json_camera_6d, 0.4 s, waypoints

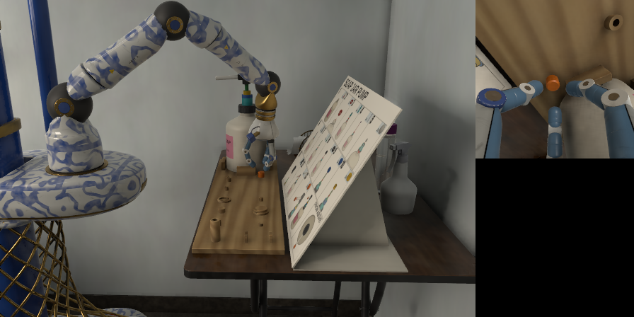R 74 15 1398, -5 91 41, -53 -37 76, 34, tips 0 -25 147, 21 12 146, -21 13 146. Base. Camera 476, -1 -96 -29
{"arm": {"position": [0.074, 0.015, 1.398], "rotation": [-0.847, 0.179, -0.500, -0.529, -0.373, 0.763], "gripper": 0.034, "thumb": [0.000, -0.025, 0.147], "index": [0.021, 0.012, 0.146], "middle": [-0.021, 0.013, 0.146]}, "base": [0.000, 0.000, 0.000]}

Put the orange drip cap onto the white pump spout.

{"arm": {"position": [0.073, 0.023, 1.400], "rotation": [-0.850, 0.176, -0.496, -0.524, -0.375, 0.765], "gripper": 0.030, "thumb": [0.000, -0.022, 0.145], "index": [0.019, 0.011, 0.145], "middle": [-0.019, 0.011, 0.145]}, "base": [0.000, 0.000, 0.000]}
